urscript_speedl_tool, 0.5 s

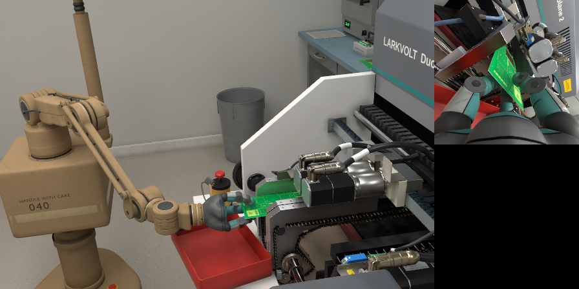R 33 700 1080, 99 2 10, 9 -50 -86, 20, tips 0 -20 120, 19 11 122, -17 10 123. Camera 844, -3 42 91, 100 7 0

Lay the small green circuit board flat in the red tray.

speedl(in_tool([0.000, 0.000, 0.000, 0.00, 0.00, 0.00]), a=5)
rq_move(246)
set_thumb([0.000, 0.016, 0.001])
set_index([-0.004, -0.004, -0.004])
set_middle([0.002, -0.001, -0.002])
